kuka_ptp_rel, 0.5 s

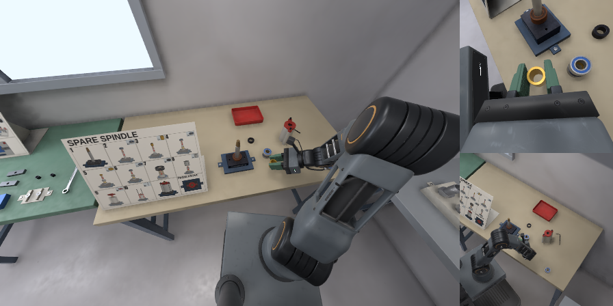R joints 25 22 132 61 71 27, 379 20 77, 11 86 -50, 99 -13 0, 29. Torso joints 465. Base. Head 5 54. Camera 13 173 633, 58 5 -81, 9 -100 0

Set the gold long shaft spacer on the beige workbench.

PTP_REL {A1 1.73, A2 6.35, A3 -0.59, A4 1.12, A5 -2.18, A6 -5.67}
GRIP(20.1)
